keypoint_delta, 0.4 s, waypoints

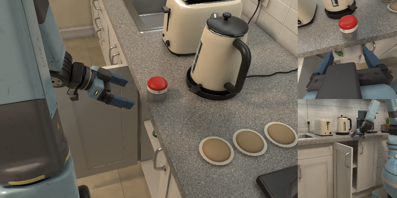R -54 563 610, 81 55 19, 23 0 -97, 94. Camera 1489, 2 69 72, 100 -3 0

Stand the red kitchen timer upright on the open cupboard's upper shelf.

R503429501511506484491506480
